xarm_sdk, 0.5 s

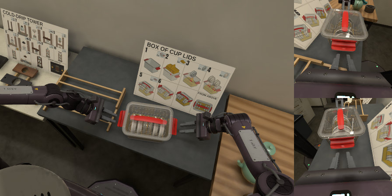R 519 -201 82, -19 77 -61, 97 24 0, 21. L 440 113 81, 19 -77 -61, -97 -24 0, 20. Base. Camera 150 -119 944, 46 13 -88, 37 -93 6
right.set_servo_cartesian([519.2, -201.1, 81.7, 180.0, -52.1, 104.0])
right.set_gripper_position(163)
left.set_servo_cartesian([440.4, 113.3, 81.4, -179.8, -52.3, -76.2])
left.set_gripper_position(153)
base.move(0.0, 0.0, 0.0)

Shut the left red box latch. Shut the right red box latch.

right.set_servo_cartesian([516.9, -191.1, 80.2, 180.0, -52.1, 104.0])
left.set_servo_cartesian([443.3, 105.0, 80.8, -179.7, -52.3, -76.2])
base.move(0.0, -0.1, 0.0)
